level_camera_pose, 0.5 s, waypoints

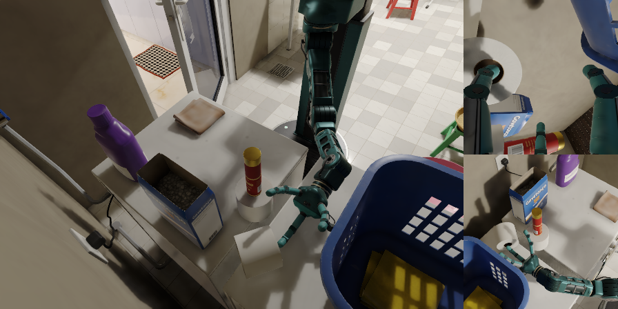R 86 651 284, -62 -41 -67, 25 -91 33, 148, tips 0 -84 153, 73 42 152, -73 42 152. Camera 782, -7 79 61, 100 9 0
R522663321438459433525409533148t500500500i500500500m500500500

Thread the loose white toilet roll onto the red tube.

R515662318437459434524409533148
